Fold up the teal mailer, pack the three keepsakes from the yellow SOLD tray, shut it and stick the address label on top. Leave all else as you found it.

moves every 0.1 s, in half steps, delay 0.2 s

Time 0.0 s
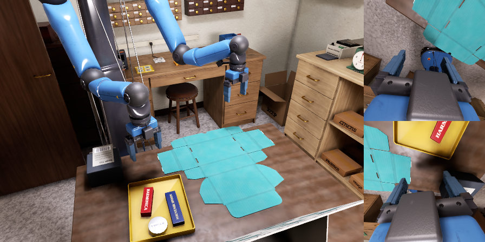C533 R462643420500600500421500439094e409596478 L555632497500600500421500439094e497596547

hold
B502503498
B506510492
B512519485
B517528478
L509506500 B522536472
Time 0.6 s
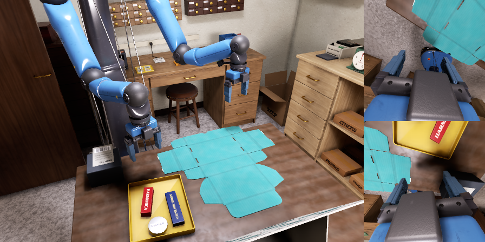C533 R462643419500600500420500440094e410596478 L556631495500600500420500440094e499596547

B527542467
B530545463
B531547461
B531548460
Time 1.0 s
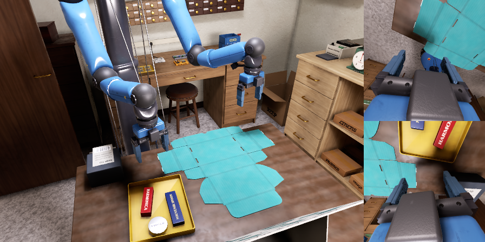C533 R470643416500600500415500448094e421596480 L569632483500600500415500448094e515596540

B531547462
B529543464
B525538468
B520532473
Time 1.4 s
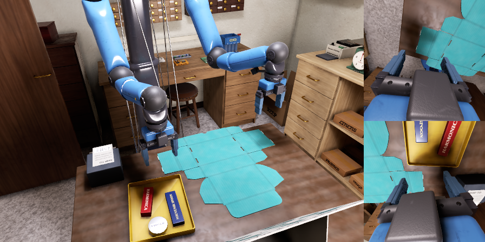C533 R476643412500600500409500457094e436596480 L583632467500600500410500457094e538596529

R495498502 B516525480
B510517487
B504507494
hold
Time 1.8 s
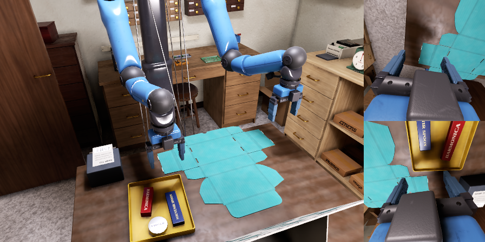C533 R482644407500600500406500466094e447596479 L593632452500600500406500466094e552596519

hold
hold
hold
hold
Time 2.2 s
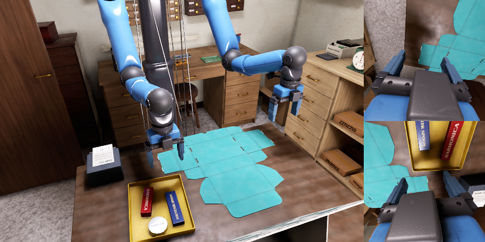C533 R481643407500600500406500466094e448596479 L592631452500600500406500466094e553596518

R524514481488502496500 L503526465488500498500 B500500500
R542526464476502489460 L498548433474502493460
R546532461471502487460 L492554426471502491460
R544532460470502488460 L491554425469502490460
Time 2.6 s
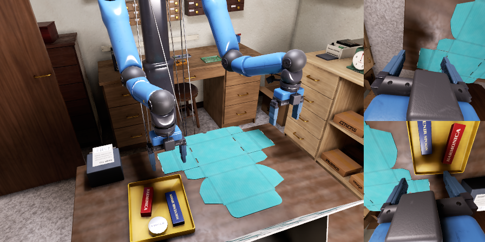C533 R484646404502600494406500467094e448596479 L592636446501600493406499467094e553596518

R546532461470502488460 L492554423468502492500
R547530459470504488460 L496554423468502492500
R549532460470504488460 L499556422468502492500
R546532461471502487460 L497556426470500493500
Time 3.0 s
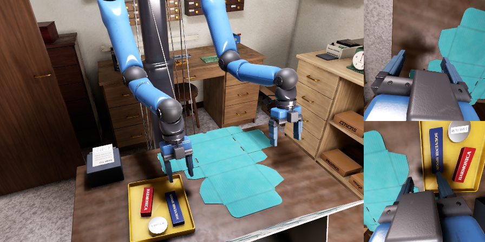C533 R494653395511595472405501469054e449597482 L590648430507596471405498468094e550597518

R533534472478500490460 L497550446476500494460
R517534484485500494460 L495544468484502496460
R506522494 L497526485490502497460
R500506500 L500506496496500498460
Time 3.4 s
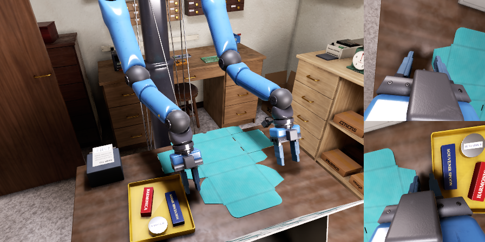C533 R503660388517588455405503469018e452596482 L590660416511588454405496469047e550596515

hold
hold
hold
R500500500 L500500500
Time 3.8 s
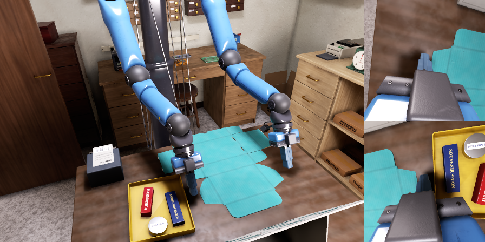C533 R503662387518587453405503469000e452596482 L590662415512587452405496470000e550595514

hold
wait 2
R504518500 L496518500
R509536500 L494536499
R509534500 L495534497
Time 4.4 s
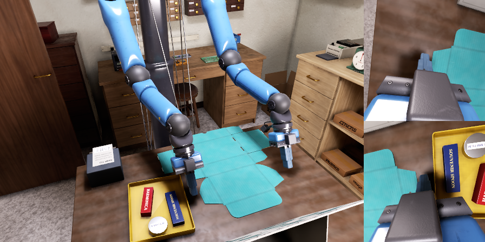C533 R503662387518587453405503469000e452596482 L590662415512587452405496470000e550595514

R506522501 L495524497
R504512502 L496512500
hold
hold
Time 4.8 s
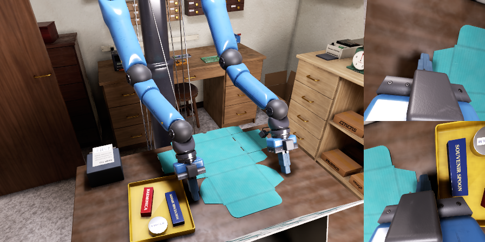C533 R505668387518586453405503470000e454594480 L589668414512586451405497470000e550594512

R507506504501500503500 L494508499504500497500
R512504507499500506500 L489506499503500495500
R519504508 L481506497502500496500
R521502507 L478502495
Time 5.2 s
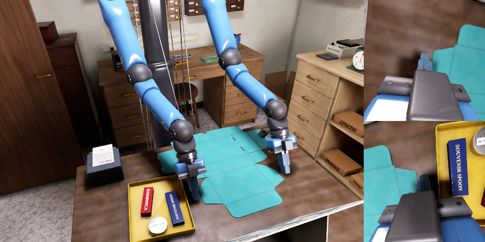C533 R505668388516586452405501470000e454594480 L588668414514586452405499470000e550594512

R518488505 L482490495500500504500
R512472502502500496500 L489474494499500506500
R516458504503500495500 L485458494
R520458509502500492500 L478460495499500506500
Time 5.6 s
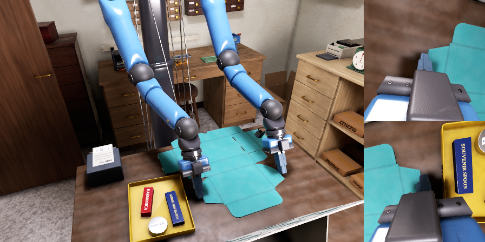C533 R508667389515587452405500470000e456594480 L585667414515587452405499469000e547595513

R501502503502500492500 L497504501497500510500
R478546495504500488500 L519546508496500512500
R490530497506498480500 L508530502494502520500
R517486502509500475500 L484484491491500525500
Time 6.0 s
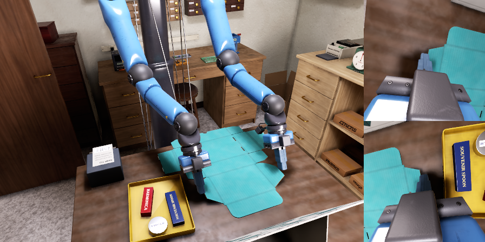C533 R509663389518587453405504470000e455595481 L584663413512587452405496469000e547595514

R543458514508500477500 L457458486492500523500
R565454523504500484500 L432458484496502516500
R585482532 L410486477
R586514526 L416518471500500500500
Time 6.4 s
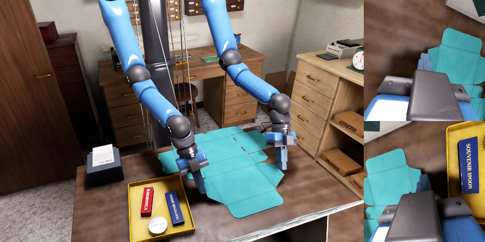C533 R511662389531585457406519471000e452596481 L583662412499585447407480469000e550595514

R568534516500498504500 L436536475502500496500
R545544513498498508500 L457544483503500495500
R522538510 L477536492
R509522505 L489522499
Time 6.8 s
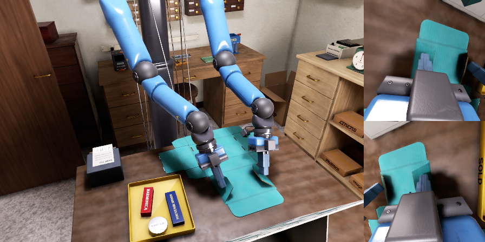C533 R529664395532585458407520470000e461592480 L565664407499585447407480470000e543596513

R501512503 L495516502
R499508502502500501500 L496510503
R488482496502500505500 L509484505505502496500
R473454490499500511500 L527456510506500489500
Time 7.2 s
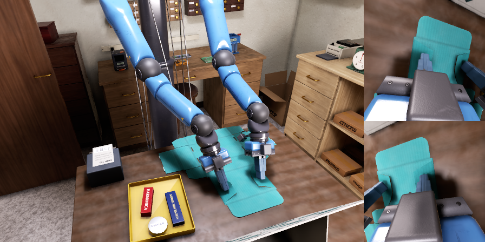C533 R531667396531584456407519470000e465589478 L563667406500584446407481470000e543595511

R452448483497500514500 L547448514504500488500
R435462486495500513500 L558464527504500488500
R426478508492502507500 L555480550499500488500
R422492531489502503500 L544492569494500490500
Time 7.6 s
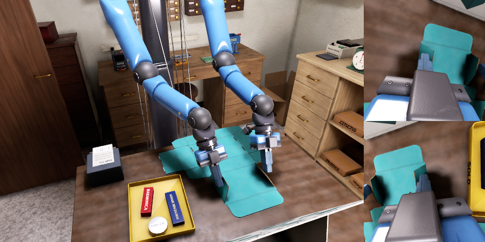C533 R523659393524586456405510469000e461592481 L570659409506586449405489470000e543597514

R429500548487500502500 L530500580490500493500
R434504555487500502500 L518504585490498493500
R437508562487502502500 L512508588491498491500
R440510565486502501500 L509510589490500490500
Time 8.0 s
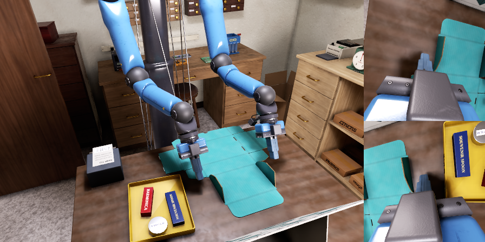C533 R509657399522584450405506469000e449602493 L579657422511584446405493470000e542603527

R447512560488500501500 L507512579490500493500
R456516549490500501500 L505518562492498494500
R475532530491500500500 L503532536494498494500
R492544511493500501500 L500542516496500495500
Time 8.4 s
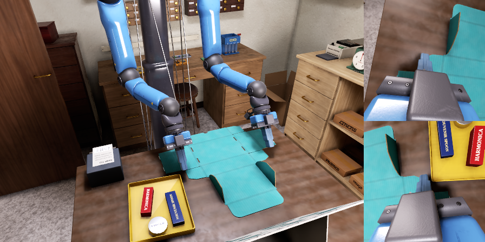C533 R496659413520579442405502469000e436608511 L581659441516579440405497470000e535608547

R499530502 L503530504497500496500
hold
hold
L499498502
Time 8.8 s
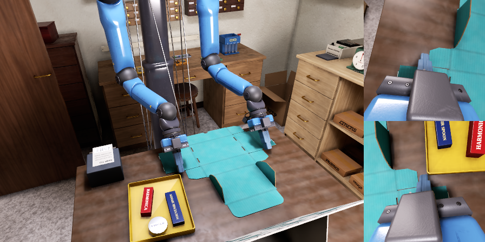C533 R492666417520576438405500469000e432609516 L582666446520576438405500469000e532609552

hold
hold
R506508501 L502510501
R512516502 L504516502
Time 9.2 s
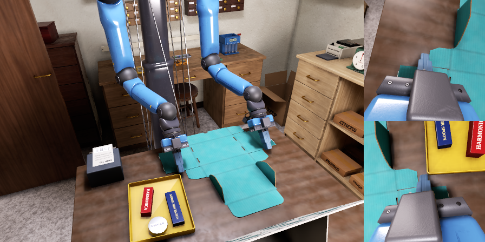C533 R492666417520576438405500469000e432609516 L582666446520576438405500469000e532609552

R517512502 L496510498
R516502504 L488502496
R514486503499498497500 L487488495501500503500
R511468501500498496500 L491468495500500504500
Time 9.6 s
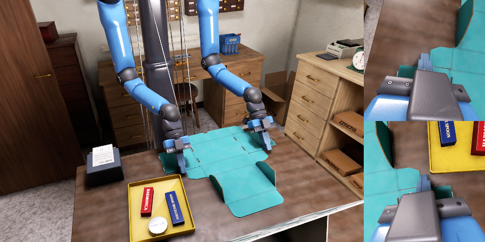C533 R494668418519576438405500470000e433609515 L582668446520575437405500469000e533609552

R518452505503500495500 L481454492497500505500
R523454508503500495500 L476456494497500505500
R500506500502500492500 L499508502498502508500
R474556493504500488500 L525558509496502512500
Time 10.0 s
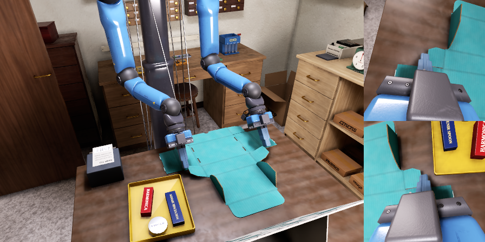C533 R497662418521576438405501469000e433609515 L580662445519575437405498469000e532609553

R488534498506500480500 L510536503494500520500
R520482504507500474500 L480480491493500526500
R548454517508500477500 L452452483493500521500
R573452528507498483500 L424454477496500516500
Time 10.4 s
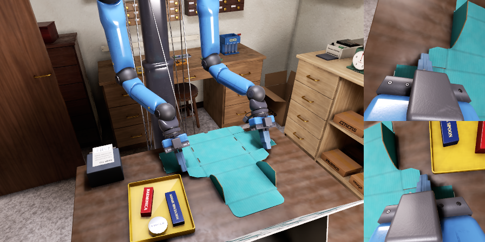C533 R496665418529575441406513470000e432609517 L580665446511575434406486469000e533609552

R596484536 L400490471499502511500
R597510527500500500500 L408512464500502500500
R575536520499500506500 L428536473502502496500
R551548516498498508500 L452546483501500494500
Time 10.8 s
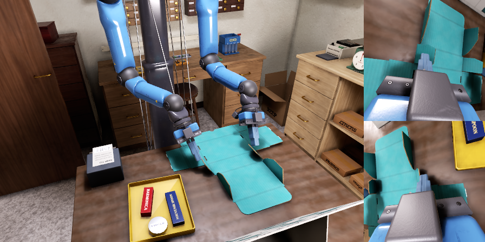C533 R509657423537573443407523470000e434609515 L566658442504573432408477470000e531609553

R524540511 L474538493
R506526506 L489524499
R499516502 L495524504
R496504498 L497516505
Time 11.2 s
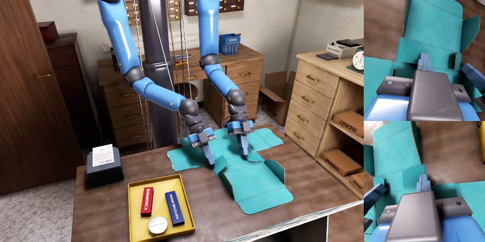C533 R522666426534574442407519469000e442608511 L555665437507573432407481469000e531609553

R483472493499500506500 L511486508508502498500
R465438486498500512500 L528454515509500491500
R447438481497500514500 L554440518505500487500
R432458479496500512500 L570458526506500489500
